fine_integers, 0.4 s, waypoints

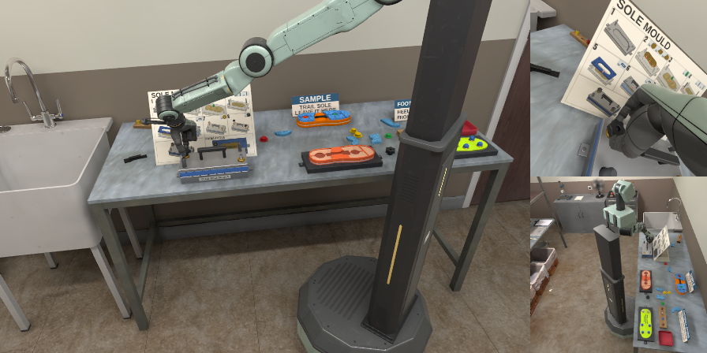R 698 286 97, 0 0 -100, 51 -86 0, 16, tips 16 32 148, 21 79 149, 8 54 75, -13 52 67. Base. Camera -354 1068 825, 53 -63 -57, -79 -62 -4
69766,28601,9711,-30263,-8292,27,1570,1575,3168,14790,2081,7890,14934,822,5405,7544,-1348,5169,6695,0,0,0

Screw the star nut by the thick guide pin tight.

69586,28389,9907,-30193,-8585,57,1736,1575,3058,14793,2043,8021,14976,827,5312,7621,-1343,5077,6771,-14,0,4
